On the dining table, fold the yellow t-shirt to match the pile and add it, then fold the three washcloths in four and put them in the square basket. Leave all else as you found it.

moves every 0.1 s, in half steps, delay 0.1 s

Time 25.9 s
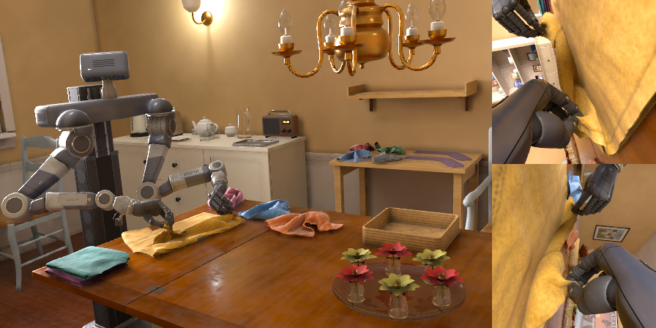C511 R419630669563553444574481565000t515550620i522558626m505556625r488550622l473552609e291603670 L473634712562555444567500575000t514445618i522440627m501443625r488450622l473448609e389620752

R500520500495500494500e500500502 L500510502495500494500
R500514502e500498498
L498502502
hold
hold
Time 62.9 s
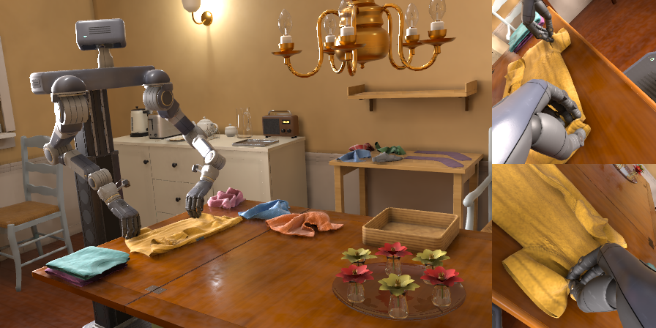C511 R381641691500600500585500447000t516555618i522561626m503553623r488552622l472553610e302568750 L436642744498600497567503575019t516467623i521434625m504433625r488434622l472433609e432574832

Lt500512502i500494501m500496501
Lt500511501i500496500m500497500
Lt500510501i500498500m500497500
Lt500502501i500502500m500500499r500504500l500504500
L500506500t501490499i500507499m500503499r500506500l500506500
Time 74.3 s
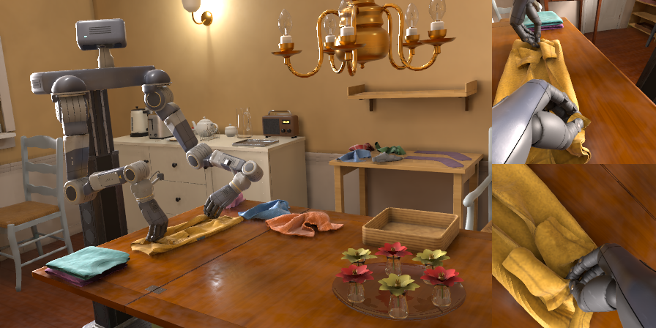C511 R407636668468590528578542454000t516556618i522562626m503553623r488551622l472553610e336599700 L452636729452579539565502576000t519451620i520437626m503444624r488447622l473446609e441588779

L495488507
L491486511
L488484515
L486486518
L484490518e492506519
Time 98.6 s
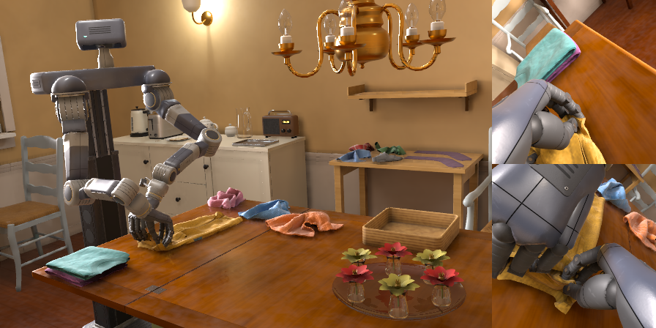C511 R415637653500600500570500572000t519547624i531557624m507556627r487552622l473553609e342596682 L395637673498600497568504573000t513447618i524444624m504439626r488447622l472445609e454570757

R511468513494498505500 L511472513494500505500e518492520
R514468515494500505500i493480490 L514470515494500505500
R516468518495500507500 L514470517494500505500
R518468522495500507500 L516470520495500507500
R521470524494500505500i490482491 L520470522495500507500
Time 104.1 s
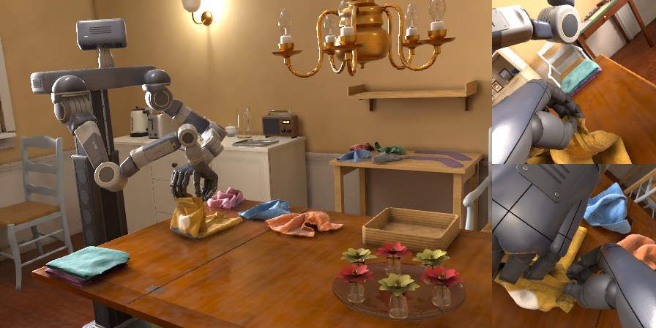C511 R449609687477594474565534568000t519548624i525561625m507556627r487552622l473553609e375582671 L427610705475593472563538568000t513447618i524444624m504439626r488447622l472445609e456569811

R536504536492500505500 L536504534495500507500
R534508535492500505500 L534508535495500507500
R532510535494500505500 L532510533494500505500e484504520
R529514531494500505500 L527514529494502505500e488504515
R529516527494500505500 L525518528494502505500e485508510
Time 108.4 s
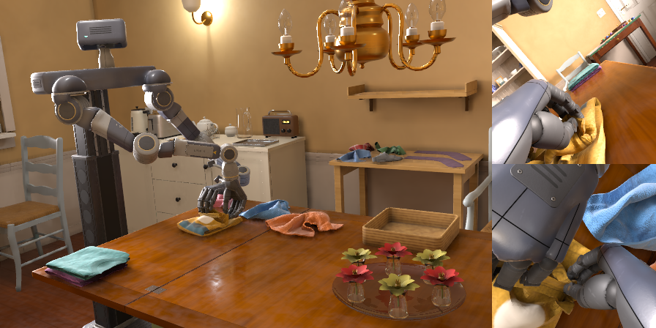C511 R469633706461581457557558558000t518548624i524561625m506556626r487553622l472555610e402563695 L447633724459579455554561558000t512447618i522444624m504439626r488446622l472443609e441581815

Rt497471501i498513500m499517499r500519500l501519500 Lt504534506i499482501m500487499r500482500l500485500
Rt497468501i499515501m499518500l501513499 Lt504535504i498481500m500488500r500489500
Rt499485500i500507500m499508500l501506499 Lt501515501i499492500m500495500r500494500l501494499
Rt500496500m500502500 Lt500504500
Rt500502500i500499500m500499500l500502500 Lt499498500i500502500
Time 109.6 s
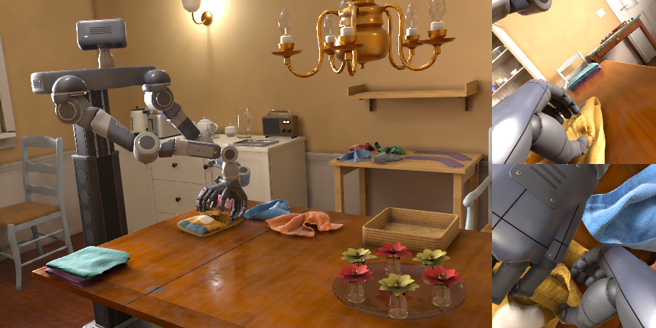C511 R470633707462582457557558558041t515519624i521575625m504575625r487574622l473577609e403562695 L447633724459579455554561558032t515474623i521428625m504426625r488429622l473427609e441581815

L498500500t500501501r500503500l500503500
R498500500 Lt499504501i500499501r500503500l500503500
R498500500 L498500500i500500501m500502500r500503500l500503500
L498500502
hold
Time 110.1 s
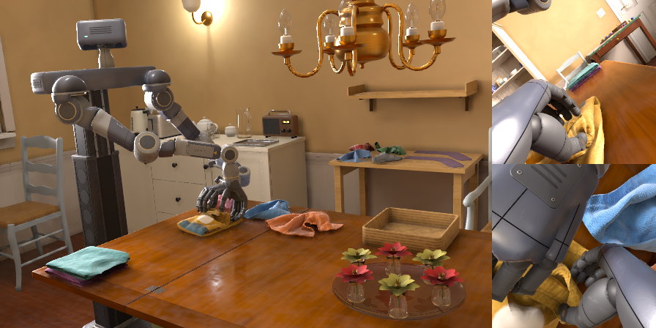C511 R470634707461581457557558558041t515519624i521575625m504575625r487574622l473577609e403562696 L447634724459579455554561558027t515472623i521430625m504429625r488433622l473431609e441581815

R498500500 L498500500t500501501r500501500l500501500
L498500500m500500501l500501500
R498486502 L498488502r500501500
R496468502 L498470502m500501500r500502500l500502500
R496460502 L498460502t500499500i500501500m500502500e508486515
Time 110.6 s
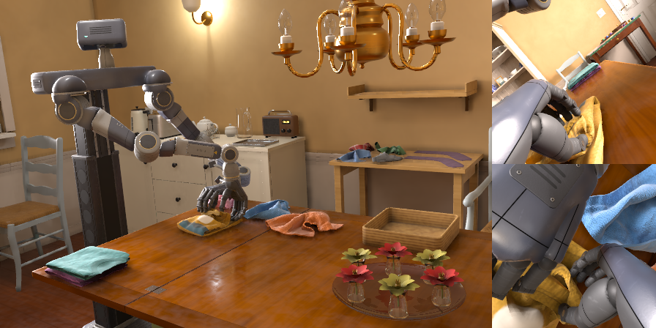C511 R470633707462582457557558558041t515519624i521575625m504575625r487574622l473577609e403561696 L447633725459579455554561558028t515474624i521431626m504430625r488435622l472433609e441581815

R496458502 L498458502e510484515
R498456502t500504500i500498500m500499500r500495500l500495500 L500458502l500501500e507488513
R500458500t501509499i500496500m500498500 L500458502t500502500i500499500m500499500r500494500l500494500e505490514
R493468495506500495500t501505500i500498500m500499500r500498500l500498500 L490466503504492500500t500511500i500491500m500490500r500486500l500487500
R483480488511502489500t500495500i500505500m500505500r500507500l500506500 L476480504510480497500t500512500i500489500m500488500r500488500l500485500
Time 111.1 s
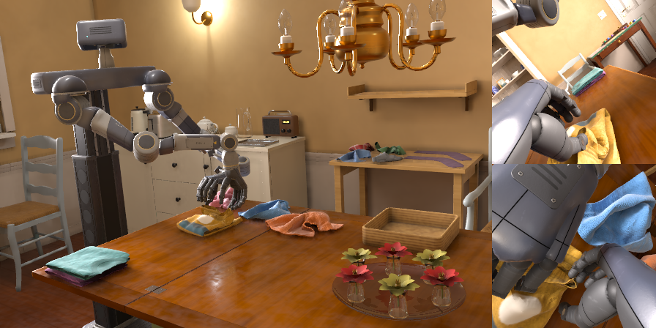C511 R470622708462582457557558558036t515522624i521573625m504574625r487571622l472573609e403561693 L448622725460580455555561558026t515473624i521432626m504432625r488436622l472434609e442577820

R476488478515504486500t499486501i500511500m500510500r500513500l500511500e458540448 L470486505514474497500t500510500r500489499l500489500
R476490478516502484500t499485500i500511500m500510500r500513499l501509500 L468486505516472496500
R478490480516502484500t500490500 L470486505516472496500
R478490480516504484500r500503500l500504500 L470488505514474497500r500499500
R480490480516504484500 L470488505516474496500e478474539
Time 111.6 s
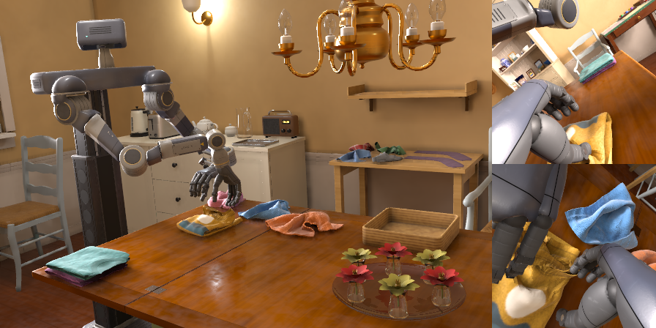C511 R466618703472591469565541564058t515511624i521583625m504584625r487584621l473584609e392572681 L441618727472586457540551576050t515486624i521421626m504420625r487420621l472418609e431576832

R478490478516502484500 L470488503516472496500e496460541
R478490478514502484500 L470488503514472495500e516446539
R478490480514504484500 L470488503514474495500e536434532
R480490480514502484500 L472488505516474496500e542436522
R480492480515502486500 L474490505514476497500e535452510
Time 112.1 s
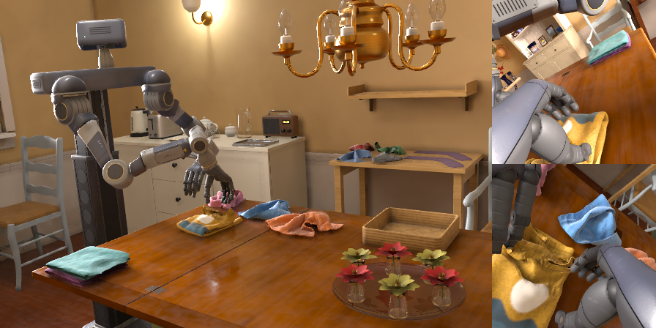C511 R461616698487598484572521566060t515509624i521584625m504584625r487585622l473587609e379582676 L434615728486593465520537591051t515486624i521421626m504420625r487420621l472418609e431563842

R480494482515502486500 L470488503512478497500e505484508
R480492482514502484500 L468486501512476497500e450532507
R478490480516504484500 L472486501514472497500e418560501
R476490480516504484500 L474488503516470496500e435552491
R478492480514502484500 L476490502516472496500e474532487
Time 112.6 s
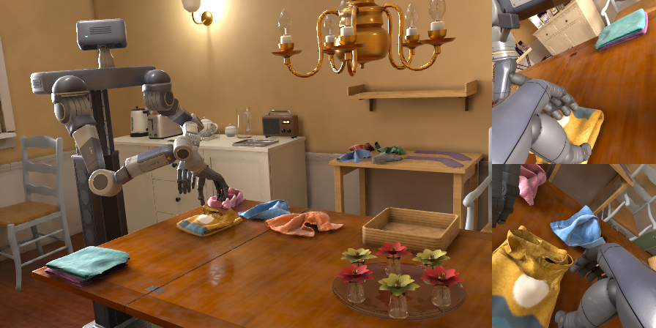C511 R457614694501600499575500566060t515509624i521584625m504584625r487585622l473587609e367588676 L427612729496597475499525597051t515486624i521421626m504420625r487420621l472418609e425564845

R482494484513502487500 L480492502514476497500e512518483
R486494485511502489500 L480494504514480497500e574492474
R489496489509502491500 L486492503508484497500e593476470
R493498495 L496494498502492498500e556484480
L498498500
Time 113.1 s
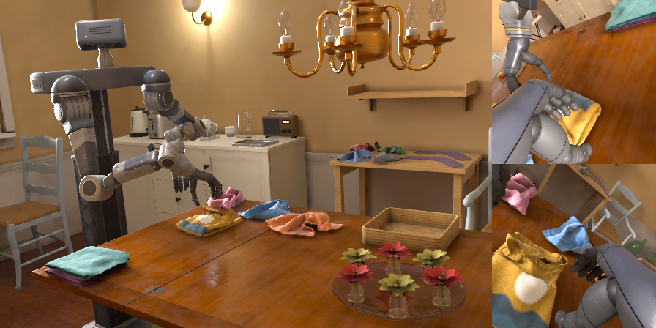C511 R453612690513599511576483563060t515509624i521584625m504584625r487585622l473587609e358592679 L422610730502599486479514597051t515486624i521421626m504420625r487420621l472418609e434565839

hold
hold
hold
hold
hold
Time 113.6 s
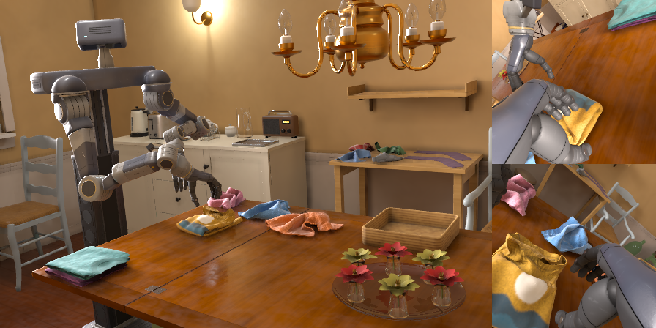C511 R453612689513598511576483563060t515509624i521584625m504584625r487585622l473587609e358593679 L422610731503599486478514597051t515486624i521421626m504420625r487420621l472418609e436565839

R498500502
hold
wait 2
Rt505503501i500504500m500501500
Rt531519499i501516498m500512502r500504500l500501500
Rt551543486i503537490m500536498r499517500l498506498
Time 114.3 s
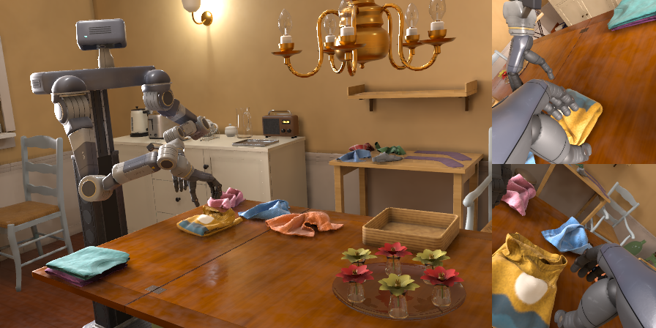C511 R453613690513599511576483563060t518510625i521586625m504585625r487585622l473587609e358593679 L422610730503599486478514597051t515486624i521421626m504420625r487420621l472418609e436565839

Rt549564468i505547480m500550491r497543489l494517493
Rt519571455i505541475m500548481r496549481l489530482
Rt489557461i503522482m500533479r497538478l490528479
Rt482533477i501509491
Rt489512492i500504496m500508492r499508492
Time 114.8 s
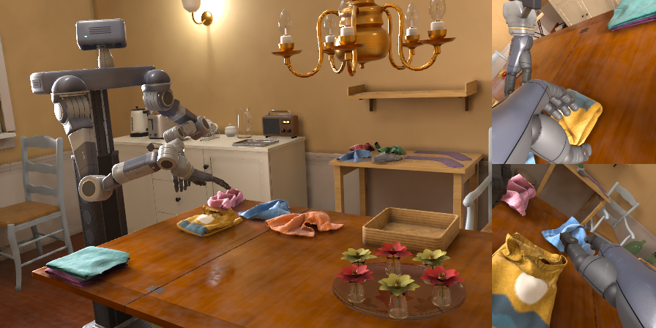C511 R453613690513598511576483563033t565597578i527641600m504648607r483639603l462618591e358593679 L422610730503599486478514597051t515486624i521421626m504420625r487420621l472418609e436565839

Rt494503499l499503496
R487512495502498498500
R467534487506494495500
R452548481507492493500
R450552479507490491500
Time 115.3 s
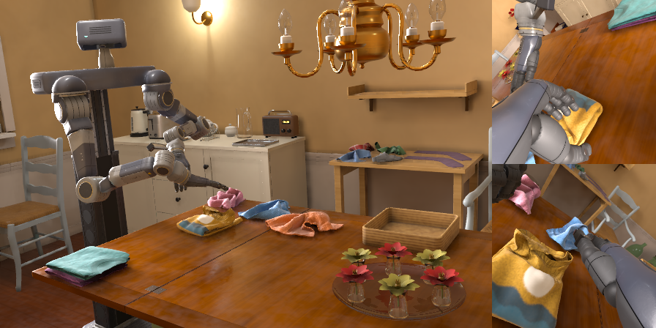C511 R449618688515598514573479565030t555604574i526644597m504653602r482645597l460623585e355594681 L422610731503599486478514597051t515486624i521421626m504420625r487420621l472418609e436565839

R450552479507490491500
R450554481507492491500
R450554481507492491500
R452554479507490493500
R463548488506492495500
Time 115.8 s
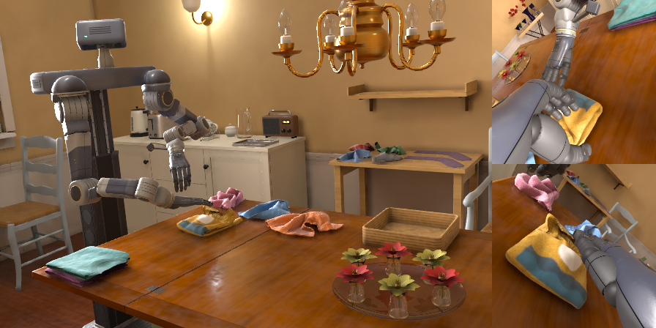C511 R435632683522595523565468569030t555604575i526644597m504653602r482645597l460623585e345597689 L422610730503599486478514597051t515486624i521421626m504420625r487420621l472418609e436565839

R484538500
R499532506
R503530510500500500500
R501530510
R501530510
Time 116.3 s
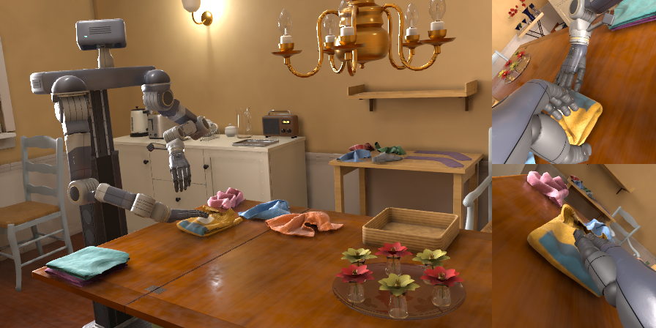C511 R433643683523594525563466570030t555604575i526644597m504653602r482645597l460623585e343598690 L422610730503599486478514597051t515486624i521421626m504420625r487420621l472418609e436565839

R508522515
R517510524
R523502530
R525500532
R523500532
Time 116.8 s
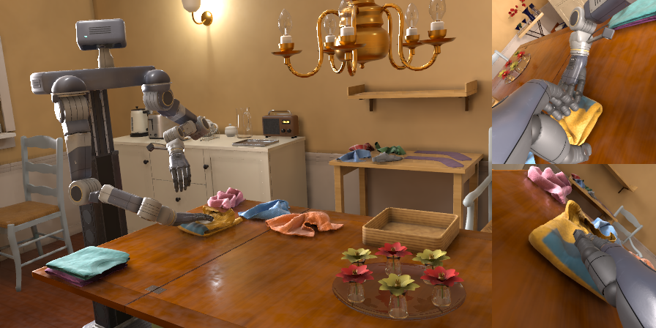C511 R437647689523594525563466570030t555604575i526644597m504653602r482645597l460623585e344598690 L422610730503599486478514597051t515486624i521421626m504420625r487420621l472418609e436565839

R523500532
R523500532
R523500532
R523502532
R525502532
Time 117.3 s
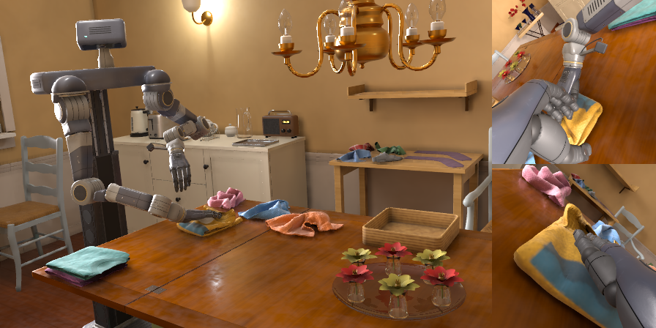C511 R444648698523594525563466570030t555604575i526644597m504653602r482645598l460623585e347597689 L422610730503599486478514597051t515486624i521421626m504420625r487420621l472418609e436565839

R525500532
R525500532
R523502532
R525500530
R525500530
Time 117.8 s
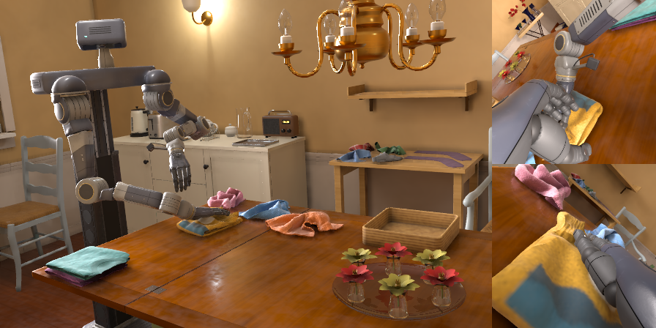C511 R451648707523594525563466570030t555604575i526644597m504653602r482645597l460623585e351596688 L422610730503599486478514597051t515486624i521421626m504420625r487420621l472418609e436565839

R525500532
R519504524502500498500
R509510513504500496500
R502516504505500493500
R500518504507500493500
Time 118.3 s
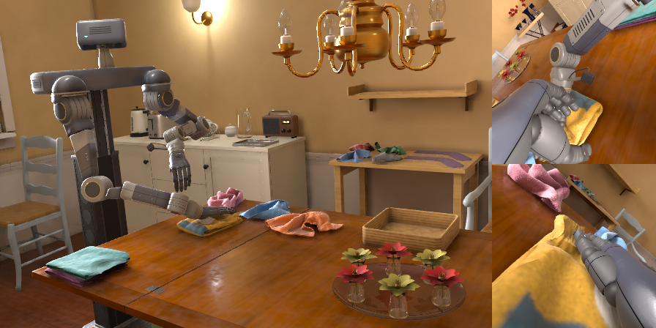C511 R457650713524593527563464569030t555604575i526644597m504653602r482645597l460623585e356595687 L422610731503599486478514597051t515486624i521421626m504420625r487420621l472418609e436565839

R500516504507500493500
R500516504507500493500
R500512504505500493500
hold
R498500500
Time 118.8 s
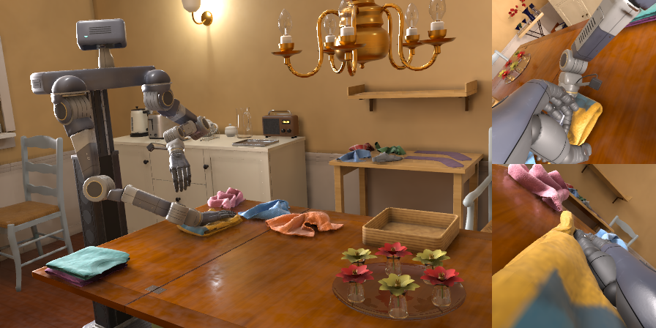C511 R458654714530590532560456567030t555604574i526644597m504653602r482645598l460623585e358595688 L422610731503599486478514597051t515486624i521421626m504420625r487420621l472418609e436565839

hold
hold
R494478497496500502500
R491456493495500507500
R491446491495500507500
R491446493495500507500
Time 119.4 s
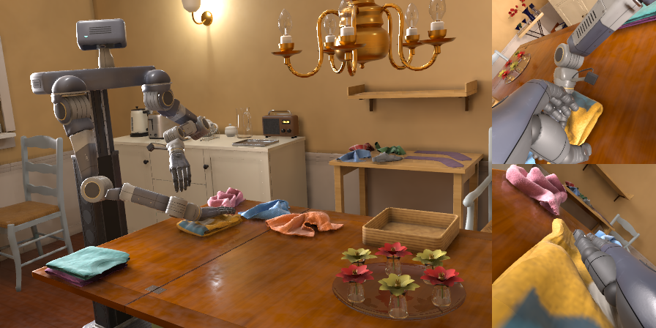C511 R457648713527592530561460568030t555604574i526644597m504653602r482645598l460623585e356595688 L422610731503599486478514597051t515486624i521421626m504420625r487420621l472418609e436565839

R491448493493500507500e489500491
R489450489493500507500
R477452472494500505500
R465456455494502505500
R458458448493502507500
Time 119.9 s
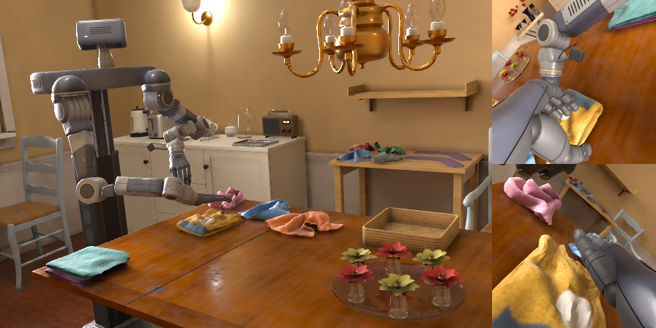C511 R452635707522595524564467570030t555604574i526644597m504653602r482645598l460623585e352596687 L422610731503599486478514597051t515486624i521421626m504420625r487420621l472418609e436565839

R458458446493502507500
R460458446495502507500
R460458446495502507500
R460458446493502507500
R463460452493502507500
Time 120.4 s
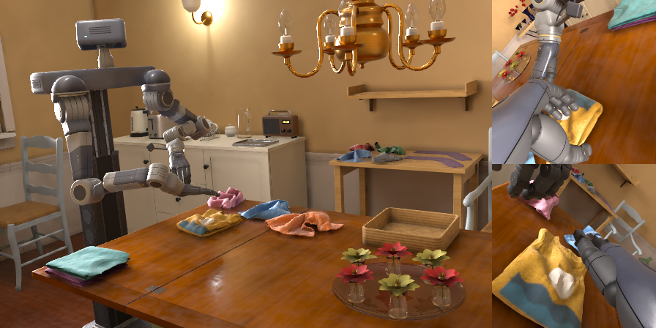C511 R441623692517597517567476570030t555604575i526644597m504653602r482645598l460623585e348597687 L422610730503599486478514597051t515486624i521421626m504420625r487420621l472418609e436565839

R477474470
hold
hold
hold
R498500500
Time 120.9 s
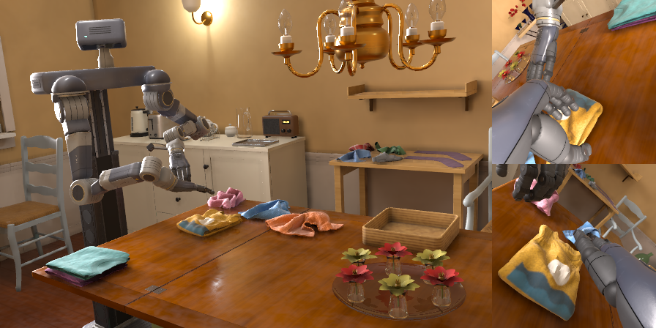C511 R438619687515598515568479570030t555604574i526644597m504653602r482645598l460623585e347597686 L422610730503599486478514597051t515486624i521421626m504420625r487420621l472418609e436565839

Rt501500500i500501498
Rt511493504i499497504m500498502
Rt523468520i497485515m500488511r501494506l501499502
Rt514438538i496476520m500475518r503484514l504494507
Rt480414545i496468521m500463519r504473520l508487514
Rt441413530m500466512r504474517l510485514
